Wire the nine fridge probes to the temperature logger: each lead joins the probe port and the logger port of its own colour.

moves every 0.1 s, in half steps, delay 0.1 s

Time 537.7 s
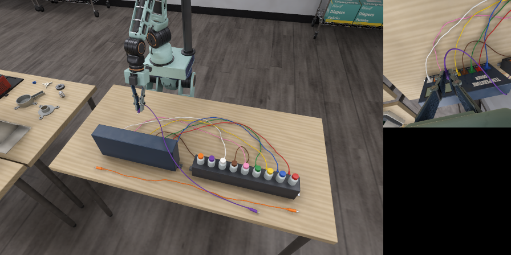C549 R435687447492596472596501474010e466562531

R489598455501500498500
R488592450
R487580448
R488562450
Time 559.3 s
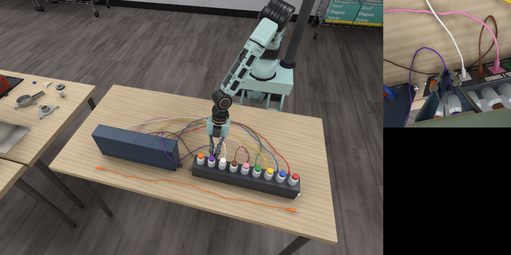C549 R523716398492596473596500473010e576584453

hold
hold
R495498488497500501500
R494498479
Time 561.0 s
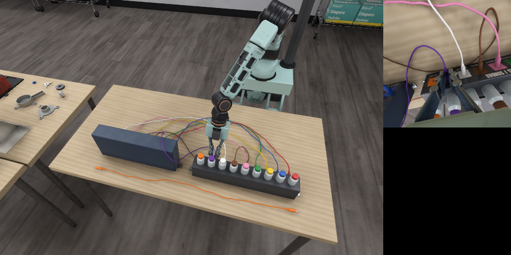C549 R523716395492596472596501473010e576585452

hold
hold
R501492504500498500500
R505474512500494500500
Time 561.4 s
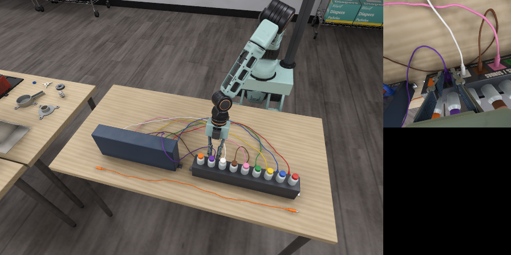C549 R523715395492596472596501473022e576585452

R509450518500486500500
R518426516500476500500
R526410510500468500500e526456550
R532406504500466500500
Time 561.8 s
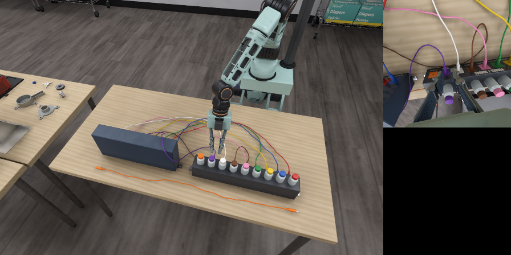C549 R526702399495596471599501486022e579578459

R539406496500464500500
R543404490501464498500
R551414478501464498500
R563432461500462500500
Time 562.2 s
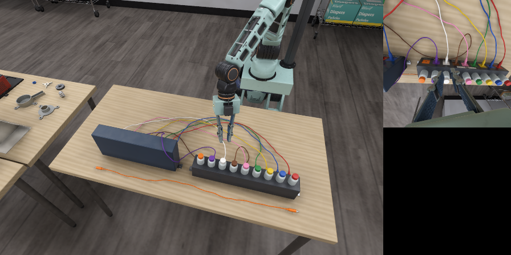C549 R534682397503595470599501513022e584570471

R571458443500462500500
R574482431500464500500
R574498425501464498500
R574504425499464497500
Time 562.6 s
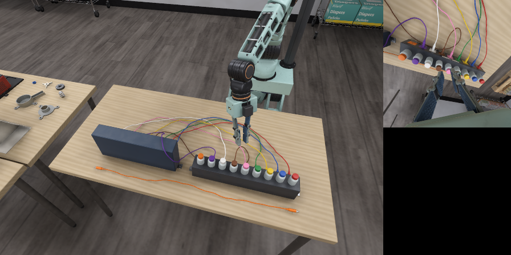C549 R550674385511596473592501540022e587570471

R574504425498464499500e509528451
R573504427498464499500e512532449
R577504423498464499500
R574506425498464499500
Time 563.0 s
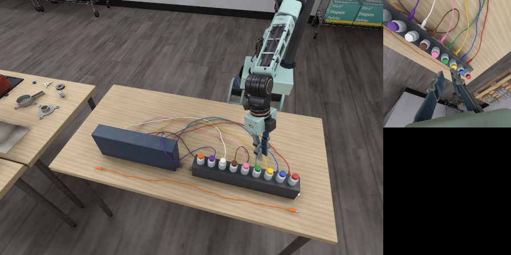C549 R566675368519596477577500564022e589576460

R574504425498464499500
R573504427499464497500
R574506425499464497500
R572508426498466499500
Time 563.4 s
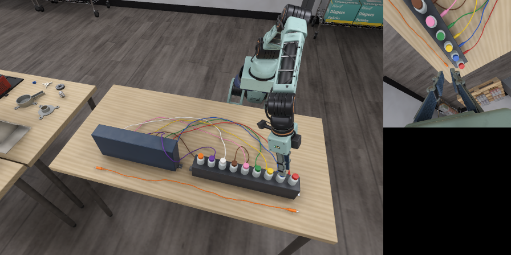C549 R582676352525595483556500583022e590587447

R565524433496464499500
R556550442497464497500
R535576461499470497500
R517594480498476499500
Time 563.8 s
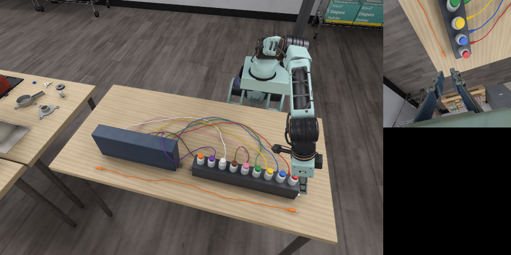C549 R596684339529595490532500595022e590606433

R504594493496486499500
R501590498498494499500
R500576500e506526489
R500558500
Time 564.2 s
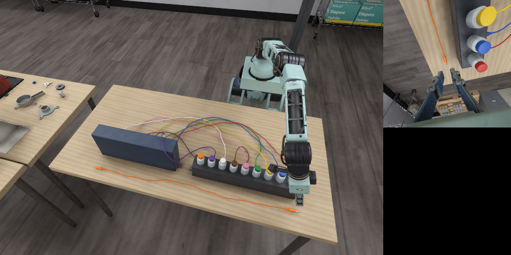C549 R597704337530595493523500597022e589618427

R498534499
hold
hold
hold
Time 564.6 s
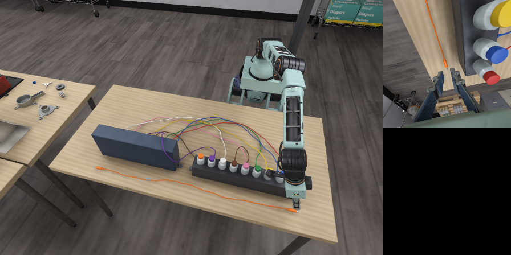C549 R597710337530595493523500597022e589622426

R500500500
hold
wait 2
R501536498
R499570497
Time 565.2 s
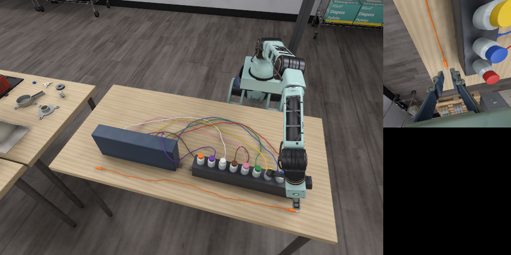C549 R597711337530595492523500597022e590621426

R499572497500502500500
R498546499
R500526500
R500520500
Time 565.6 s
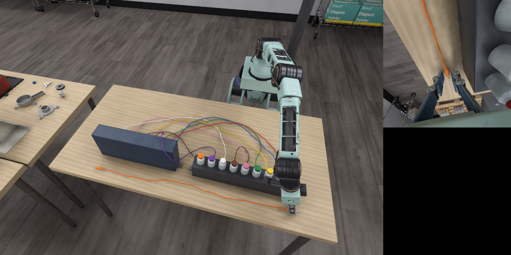C549 R597724337530595492524500597022e589628424

hold
hold
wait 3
R500506500500500500478
hold
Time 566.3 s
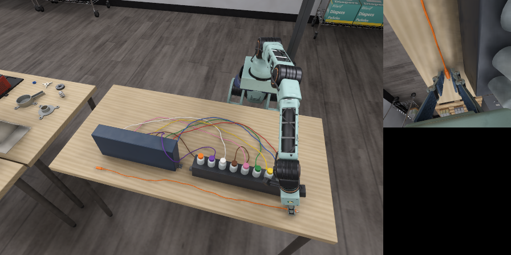C549 R597725337530595492524500597022e589629424

hold
hold
hold
hold
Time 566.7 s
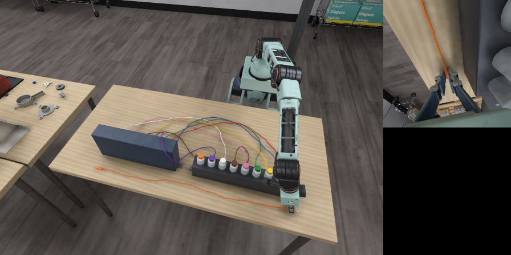C549 R597725337530595492524500597011e589630424

R498490499
R496468501
R491438503
R486414506501502498500
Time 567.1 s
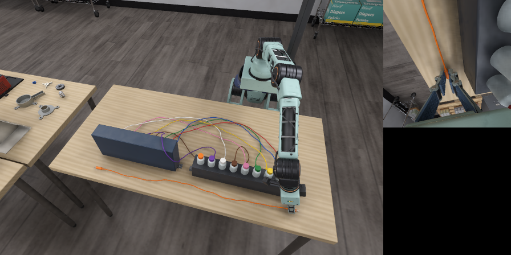C549 R596722337530595492524501597010e589627424

R477402507499506496500
R467398511499510491500
R456398513497514489500e476440530
R447402515496520486500
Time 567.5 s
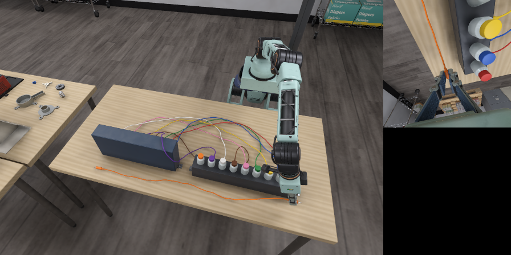C549 R591702338533594489529501596010e585615429

R440410517495524484500
R429416518493528483500
R420424521494532486500
R413434523493534487500
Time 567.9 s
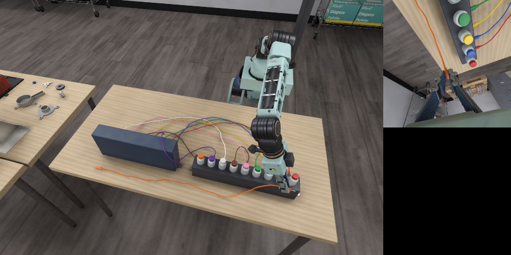C549 R578682342540589478545501589010e578601438

R409442522493534489500
R407446523492534491500
R407448523492534491500
R404446524490536491500e482466543
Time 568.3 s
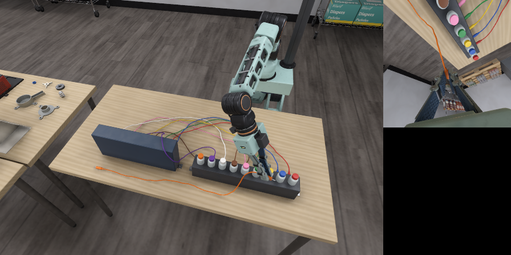C549 R559669347540584463567501574010e570591449

R402446524490536493500
R405446522489536494500
R404446524489536494500
R404446524489536494500
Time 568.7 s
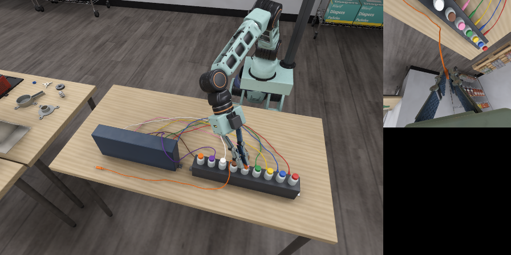C549 R538657352533578447585501553010e567584458

R406448525489538494500
R406448525487538496500
R407446523486536498500
R407446523488536498500
